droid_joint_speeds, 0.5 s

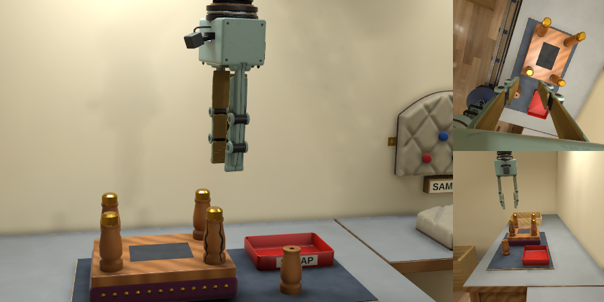R joints 30 33 99 -1 46 139, 705 -395 1076, 2 -3 -100, 20 -98 3, 56. Torso joints 149. Base. Camera 896 626 1268, -18 -97 -18, -98 18 1

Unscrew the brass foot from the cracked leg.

[-0.01, 0.12, -0.10, 0.03, 0.04, 0.87, 0.68, 0.000, 0.000, 0.000, 0.000]
